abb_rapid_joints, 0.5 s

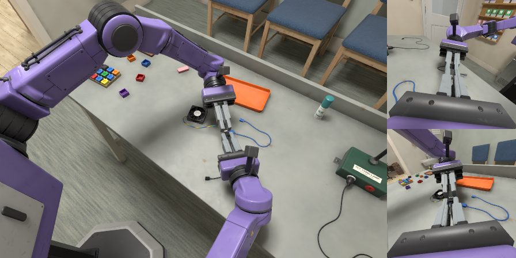R joints 67 -8 100 43 130 50 -100, 548 266 82, -7 97 -23, 100 7 0, 12. L joints 115 29 -9 69 98 -116 78, 546 300 95, 7 -97 -23, -100 -7 0, 9. Torso joints 694. Camera 437 -67 645, 3 56 -83, 99 -10 -4
T_ROB_R: MoveAbsJ [67.4,-8.4,100.3,42.9,130.1,49.7,-99.6], vmax, fine, tool0;
T_ROB_R: g_MoveTo 12.0;
T_ROB_L: MoveAbsJ [114.9,28.9,-8.8,69.1,98.2,-116.2,77.9], vmax, fine, tool0;
T_ROB_L: g_MoveTo 9.2;
Set_torso [694.1];

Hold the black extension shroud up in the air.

T_ROB_R: MoveAbsJ [67.4,-7.6,100.3,43.8,130.2,49.6,-99.5], vmax, fine, tool0;
T_ROB_R: g_MoveTo 0.0;
T_ROB_L: MoveAbsJ [113.3,31.3,-8.3,65.8,97.4,-118.2,79.7], vmax, fine, tool0;
T_ROB_L: g_MoveTo 0.3;
